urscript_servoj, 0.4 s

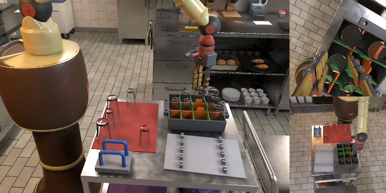R joints 8 42 26 65 0 46 -32, 734 -98 119, 0 0 -100, 42 -91 0, 44. Torso joints 415. Base. Camera 461 -1072 699, 2 84 -54, 100 -2 0
servoj([0.1387, 0.7387, 0.4580, 1.1307, -0.0017, 0.8100, -0.5659])
rq_move(170)
set_torso([0.415])
set_base([0.000, 0.000, 0.0000])

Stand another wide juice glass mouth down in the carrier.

servoj([0.1387, 0.7474, 0.4626, 1.1286, -0.0016, 0.7978, -0.5662])
rq_move(184)
